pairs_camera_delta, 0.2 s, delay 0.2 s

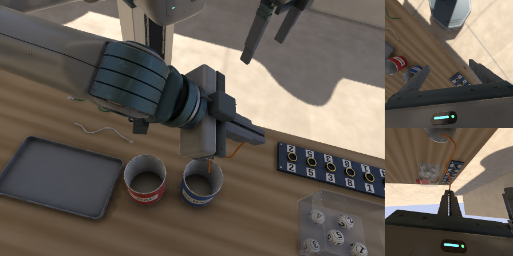R 118 16 423, 72 26 64, 4 -94 34, 4. L 178 -202 568, -13 51 85, 74 -52 43, 128. Camera 662, 13 -51 -85

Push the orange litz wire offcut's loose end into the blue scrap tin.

R: position x=-5 y=+12 z=+15 grip=-4 | L: position x=+0 y=+0 z=+0 rotation rx=-0.1 ry=+0.0 rz=+0.0
